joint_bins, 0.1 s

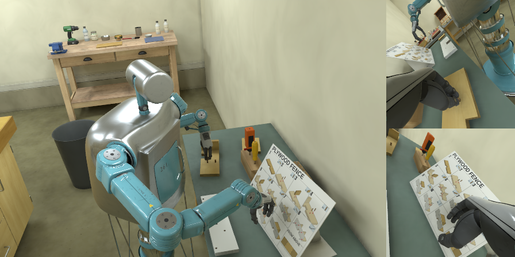R joints 79 32 -82 94 78 -50 -4, 513 -35 160, 2 5 -100, 44 90 5, 40, tips 15 19 124, 21 74 125, 4 75 125. L joints -43 14 60 121 84 -93 -83, 117 433 51, 0 0 -100, -65 76 1, 0, tips 15 -37 125, 23 -50 126, 7 -53 126. Torso joints 335. Base. Camera 714 -976 1055, -38 80 -47, 92 39 -8

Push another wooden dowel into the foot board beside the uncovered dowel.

128 128 128 128 128 128 128 106 128 128 128 128 128 128 128 128 128 128 128 127 128 128 128 128 1 128 128 128 128 128 128 128 128 128 128 128 128 128
